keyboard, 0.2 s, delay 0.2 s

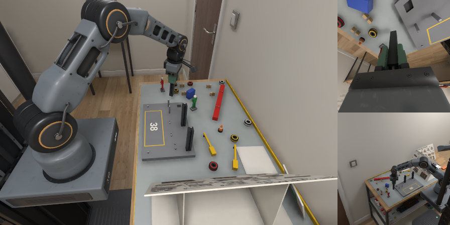R 25 459 752, -6 100 7, -33 4 -94, 20. Base. Camera 609, 0 67 74, 100 -1 0

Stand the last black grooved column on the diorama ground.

> d14 f5 s22 i1 q7 j1 x20
